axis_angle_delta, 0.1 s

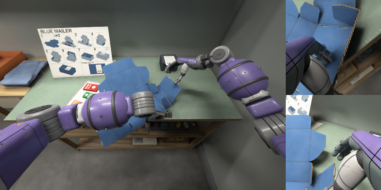R 609 -149 139, -16 55 -82, 93 36 6, 75, tips 15 2 124, 21 92 125, 4 91 126, -13 92 122. L 410 -22 27, -22 3 -97, -97 11 22, 80, tips 15 2 124, 20 -92 125, 3 -95 124, -12 -90 122. Base. Head 0 50. Camera 159 0 518, 64 0 -77, 0 -100 0

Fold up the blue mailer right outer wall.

right position: 0.8 1.7 -3.2; rotation: -0.70 -0.50 0.52 3.9; gripper: 7.4; thumb: 0.0 0.0 0.0; index: 0.0 0.0 0.0; middle: 0.0 0.0 0.0; ring: 0.0 0.0 0.0
left position: -0.1 0.0 -0.7; rotation: 0.03 0.97 -0.25 1.3; gripper: 7.9; thumb: 0.0 -0.3 0.0; index: 0.1 -0.1 0.1; middle: 0.1 -0.1 0.1; ring: 0.0 0.0 0.0
base: 0.0 0.0 0.0
